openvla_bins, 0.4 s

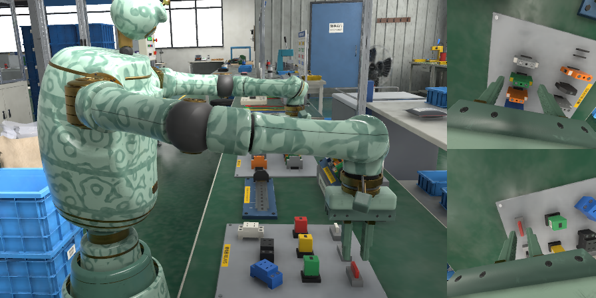R 241 188 705, 2 97 26, -100 0 8, 21. L 253 -6 1391, 3 96 26, -100 1 8, 70. Base. Camera 427, -3 -97 -26

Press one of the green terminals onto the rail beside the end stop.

128 128 128 128 128 128 49 129 156 135 128 128 128 162 128 128 128
